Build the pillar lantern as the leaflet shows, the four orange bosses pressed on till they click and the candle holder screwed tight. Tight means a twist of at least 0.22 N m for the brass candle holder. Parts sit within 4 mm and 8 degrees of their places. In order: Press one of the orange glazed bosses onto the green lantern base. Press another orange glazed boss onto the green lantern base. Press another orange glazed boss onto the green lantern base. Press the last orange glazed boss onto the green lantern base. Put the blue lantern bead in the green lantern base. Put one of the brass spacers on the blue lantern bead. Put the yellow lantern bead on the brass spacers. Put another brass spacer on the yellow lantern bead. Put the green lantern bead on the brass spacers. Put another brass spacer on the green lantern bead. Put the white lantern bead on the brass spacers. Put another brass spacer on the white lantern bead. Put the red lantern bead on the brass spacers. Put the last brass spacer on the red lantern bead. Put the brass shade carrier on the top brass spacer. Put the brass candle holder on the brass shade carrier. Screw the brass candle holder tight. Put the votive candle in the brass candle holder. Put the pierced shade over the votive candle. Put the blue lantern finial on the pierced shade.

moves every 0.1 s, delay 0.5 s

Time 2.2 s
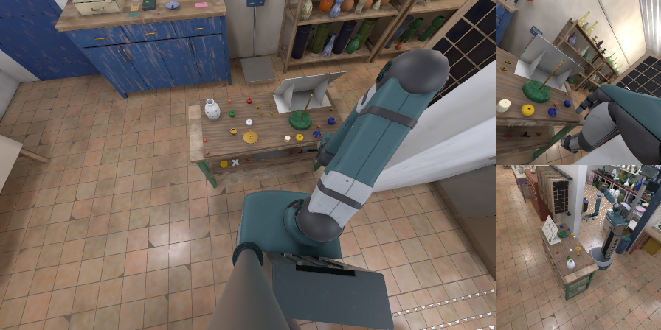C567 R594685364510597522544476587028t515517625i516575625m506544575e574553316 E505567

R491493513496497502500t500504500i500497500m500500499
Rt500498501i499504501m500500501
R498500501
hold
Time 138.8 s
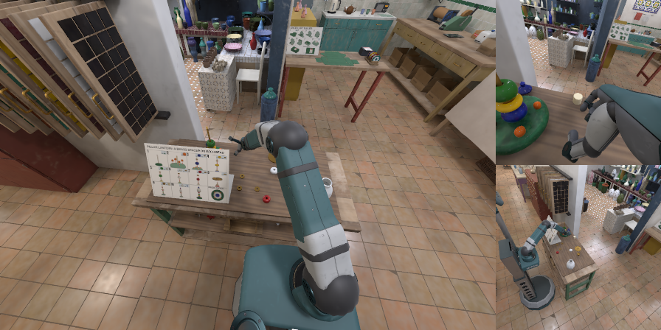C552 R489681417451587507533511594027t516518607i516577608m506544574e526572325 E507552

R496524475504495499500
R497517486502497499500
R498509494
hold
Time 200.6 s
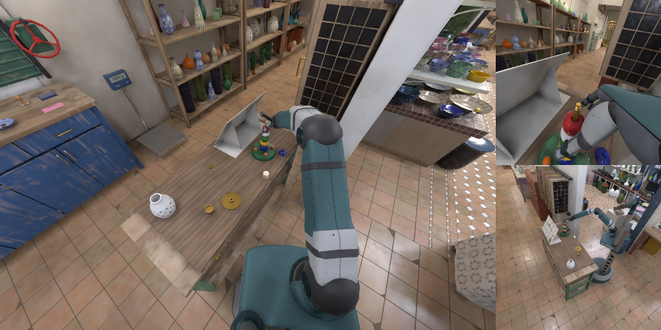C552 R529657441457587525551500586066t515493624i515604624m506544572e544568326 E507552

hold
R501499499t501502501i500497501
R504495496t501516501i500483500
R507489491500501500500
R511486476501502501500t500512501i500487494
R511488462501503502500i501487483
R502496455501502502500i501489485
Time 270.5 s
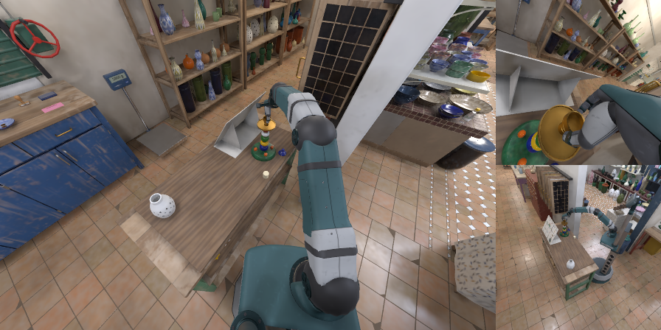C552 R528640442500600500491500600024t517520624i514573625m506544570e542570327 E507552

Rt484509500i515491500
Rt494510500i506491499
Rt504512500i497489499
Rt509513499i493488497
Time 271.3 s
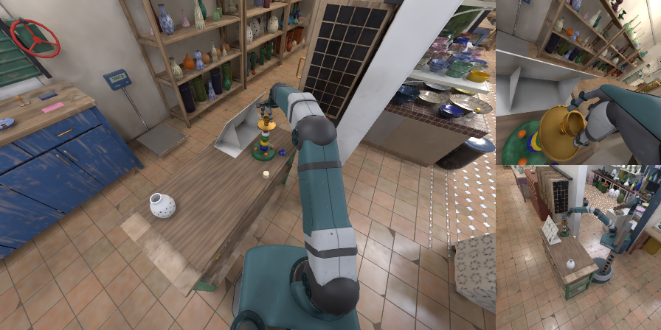C552 R528640442500600500492500600015t495526625i535566625m506544570e542570327 E507552

Rt514508498i491492497
Rt515509498i490492497
Rt514511497i490491497
Rt512512497i491489497
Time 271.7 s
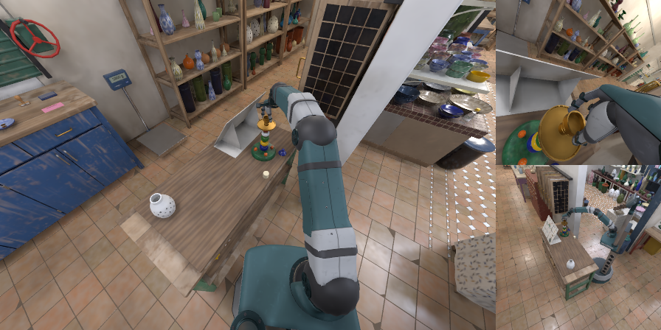C552 R528640442500600500492500600015t499525625i532566626m506544570e542570327 E507552

Rt510513497
Rt504500500i496500500
Rt502497500i499503500
Rt500496500i499504500
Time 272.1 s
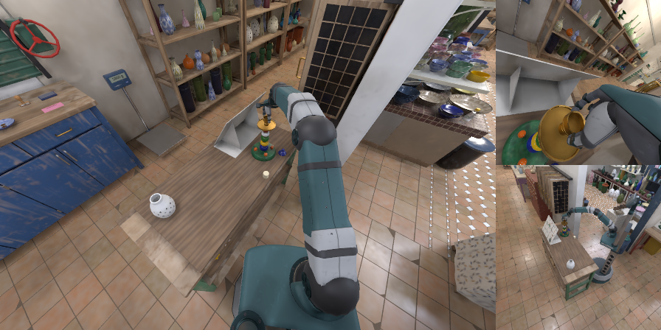C552 R528640442500600500491500600023t508520625i523571626m506544570e542570327 E507552

Rt495497500i503502500
Rt487500500i511500500
Rt480505500i518495500
Rt481509500i518492500
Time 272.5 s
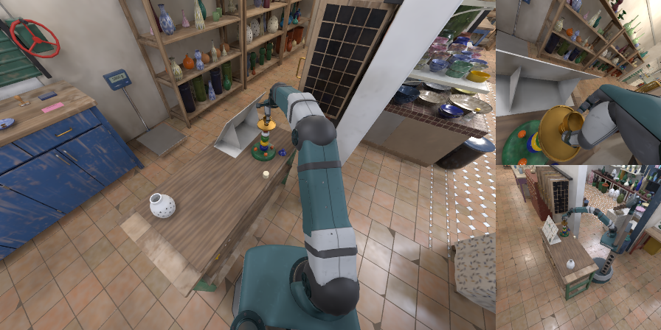C552 R528640442500600500491500600025t518519625i514574626m506544570e542570327 E507552

Rt490510500i510491500
Rt501511500i500490499
Rt508513500i494488498
Rt509512499i493488497
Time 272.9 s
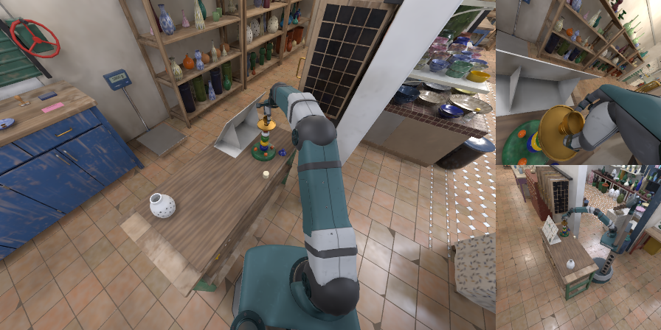C552 R528640442500600500492500600029t508516625i522576626m506544570e542570327 E507552

Rt511508500i494491498
Rt511507500i493492498
Rt513507499i492493497
Rt514507499i491493497
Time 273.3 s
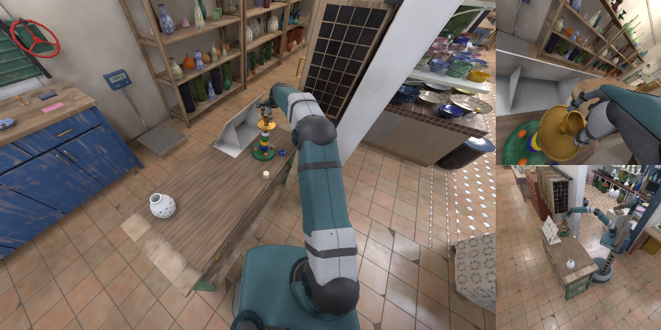C552 R528640442500600500492500600013t496527625i534565625m506544570e542570327 E507552

Rt514508498i490492497
Rt515510498i491491498
Rt514511497i492490497
Rt512513497i494489497
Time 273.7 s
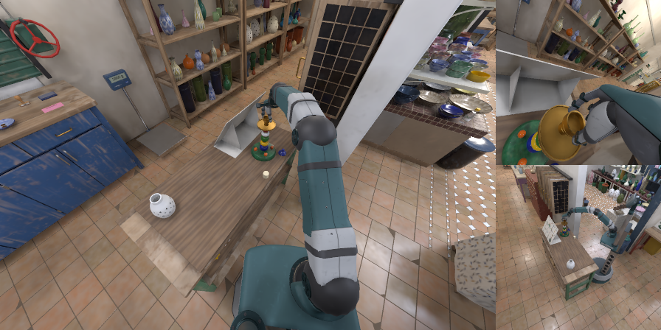C552 R528640442500600500492500600015t499526625i531567626m506544570e542570327 E507552

Rt509513497
Rt504498500i498502500
Rt502496500i499504500
Rt499496500i501504500
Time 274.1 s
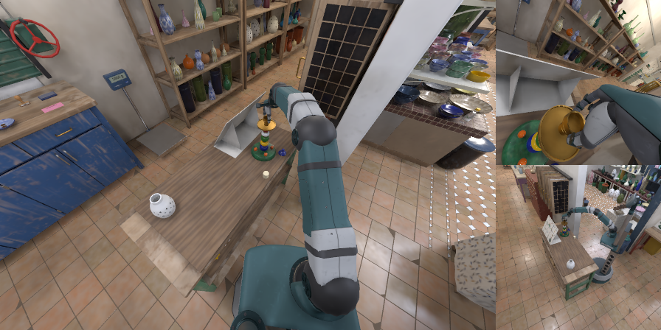C552 R528640442500600500491500600023t509521625i521572626m506544570e542570327 E507552

Rt491498500i508501500
Rt483503500i516497500
Rt480507500i519492500
Rt486509500i513491500
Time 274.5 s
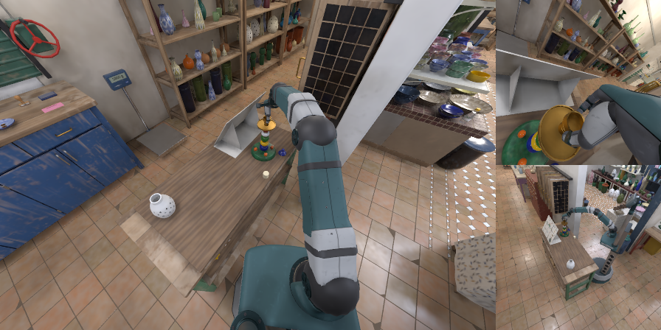C552 R528640442500600500491500600026t517519624i514574625m506544570e542570327 E507552

Rt496510499i504491499
Rt505513499i496489498
Rt509513499i493488497
R500500500t510508500i493491498
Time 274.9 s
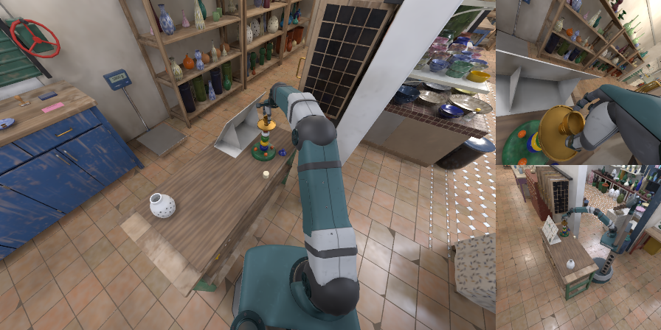C552 R528640442500600500491500600025t501519625i530573626m506544570e542570327 E507552

Rt511507500i493492498
Rt511507500i492492498
Rt513508499i492493498
Rt514509498i491493497
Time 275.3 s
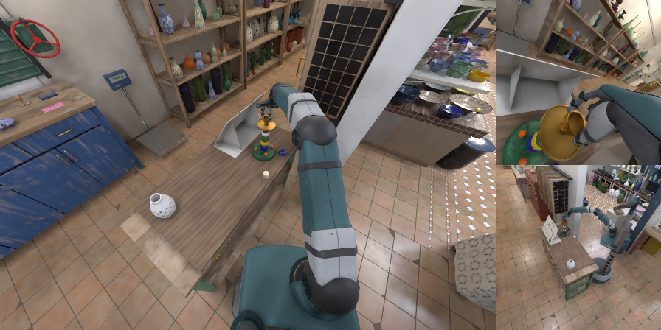C552 R528640442500600500492500600012t496528624i534565625m506544570e542570327 E507552

Rt514509498i490492497
Rt514511497i491490497
Rt512512497i493489497
Rt510513497i496488498
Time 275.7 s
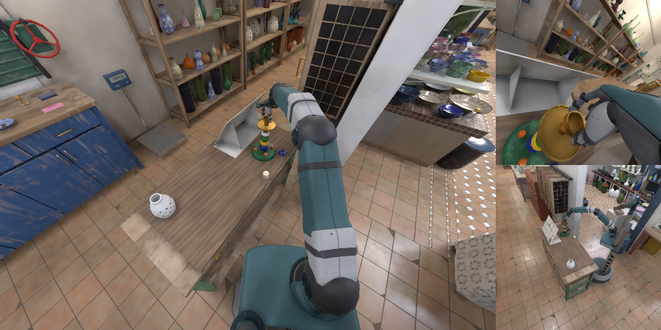C552 R528640442500600500491500600017t500524625i530567626m506544570e542570327 E507552

Rt504499500i497501500
Rt502496500i498504500
Rt500495500i499504500
Rt494497500i505502500
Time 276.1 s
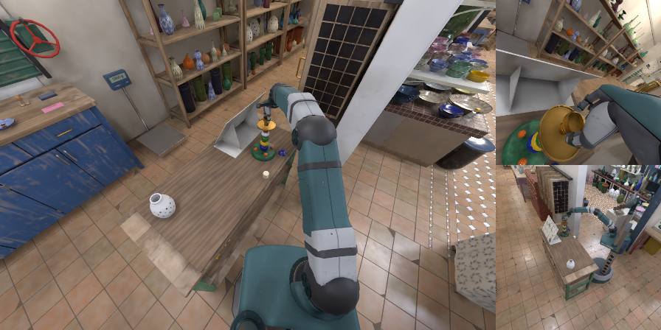C552 R528640442500600500491500600023t512521625i518572625m506544570e542570327 E507552

Rt486501500i514499500
Rt480506500i519494500
Rt483509500i517492500
Rt492510500i508491500
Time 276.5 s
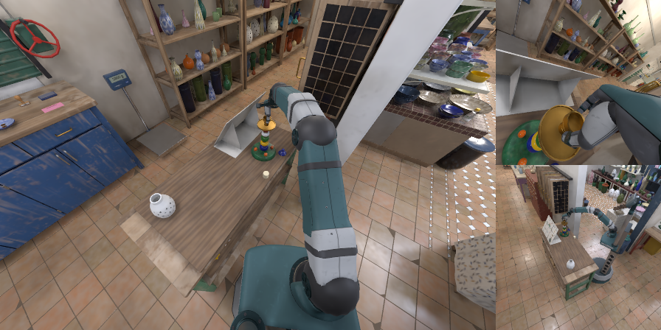C552 R528640442500600500491500600028t517517624i514576625m506544570e542570327 E507552

Rt502512500i498489499
Rt508513499i493487497
Rt511509500i493490498
hold
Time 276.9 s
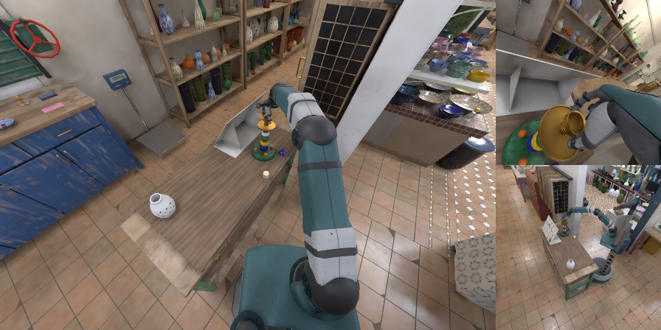C552 R528640442500600500492500600025t500519625i531573626m506544570e542570327 E507552

Rt511508500i493492498
Rt512508499i492492497
Rt513508498i490493497
Rt514509498i490492497
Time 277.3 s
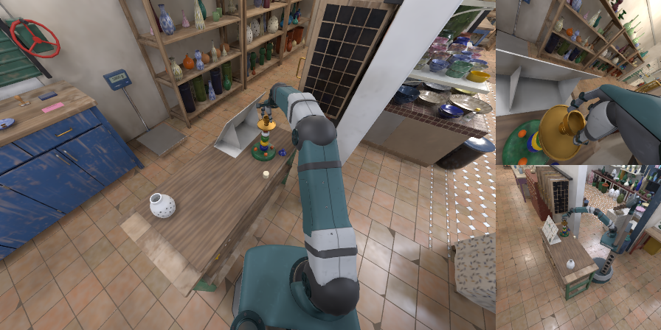C552 R528640442500600500492500600013t496527624i534565625m506544570e542570327 E507552

Rt514511497i490491497
Rt513512497i492489497
Rt510513497i494488497
Rt505500500i496500500
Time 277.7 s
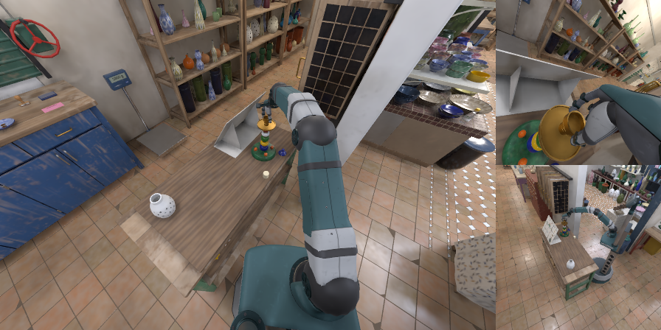C552 R528640442500600500491500600018t501523625i529568626m506544570e542570327 E507552

Rt502498500i498503500
Rt501496500i499504500
Rt497497500i502503500
Rt489499500i510500500
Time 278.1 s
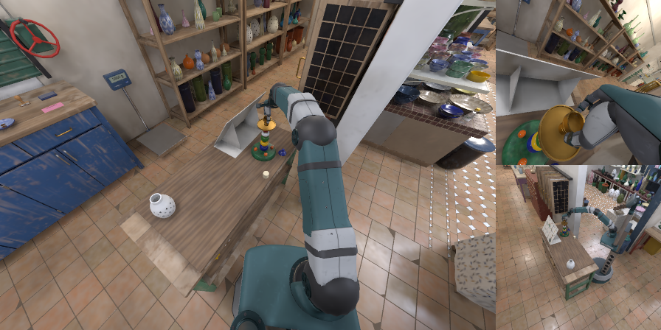C552 R528641442500600500491500600024t514520625i517572625m506544570e542570327 E507552

Rt482504500i518496500
Rt481508500i519492500
Rt488509499i511491499
Rt498511500i501490499
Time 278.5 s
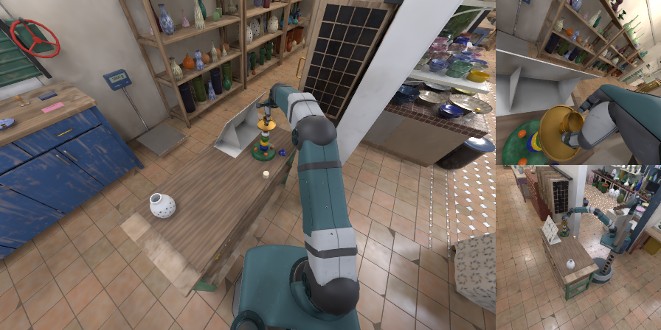C552 R528640442500600500491500600028t517517625i514576626m506544570e542570327 E507552

Rt506513499i494488498
Rt509513499i493488498
Rt510508500i494491498
Rt511507500i494491498
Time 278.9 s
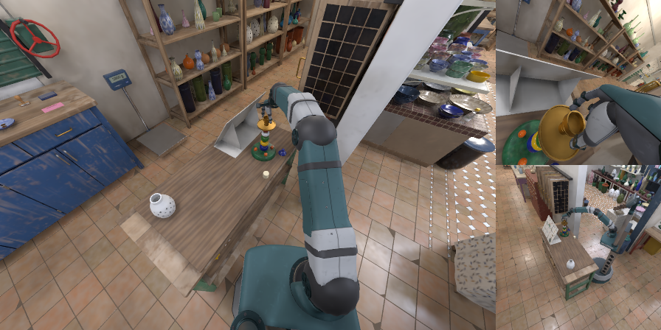C552 R528640442500600500492500600022t497521625i534571626m506544570e542570327 E507552

R500500500t512507499i492492497
Rt513508499i491492497
Rt514508498i490492497
Rt515510498i490491497
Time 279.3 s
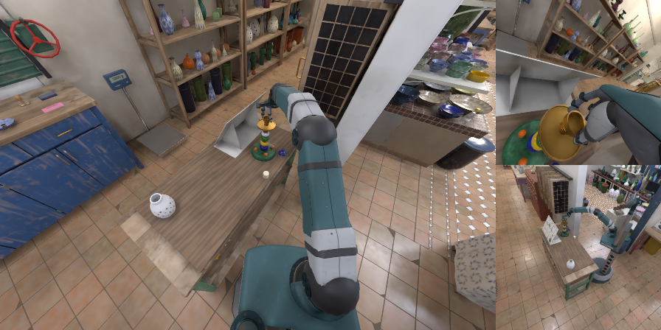C552 R528640442500600500492500600013t497527624i533566625m506544570e542570327 E507552

Rt514511497i491490497
Rt513513497i493488497
Ri497487498
Rt504499500i498501500
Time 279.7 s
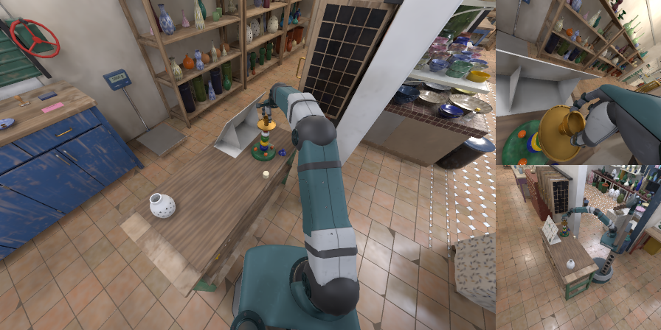C552 R528640442500600500492500600019t502523624i527569626m506544570e542570327 E507552

Rt501496500i499504500
Rt499496500i500503500
Rt492498500i506501500
Rt484502500i515498500
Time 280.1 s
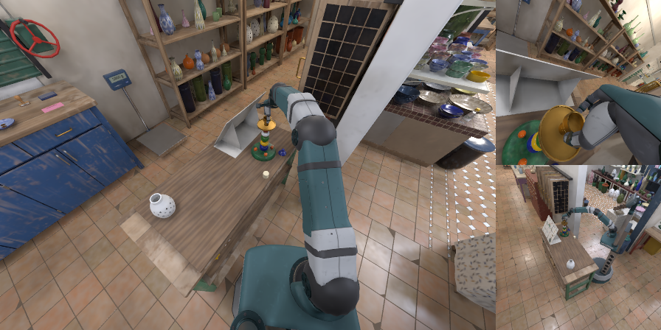C552 R528640442500600500491500600024t515520624i515573625m506544570e542570327 E507552

Rt480507500i519493500
Rt484509500i515491500
Rt494510499i506491499
Rt504512499i497489498
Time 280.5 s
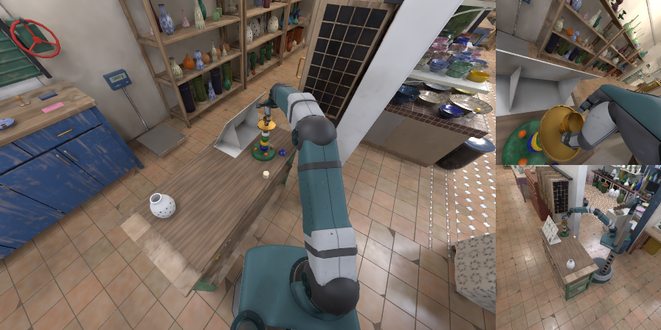C552 R528640442500600500491500600029t517517624i514577626m506544570e542570327 E507552

Rt509513499i493488497
Rt511508500
Ri493492498
Rt511507500i492492498
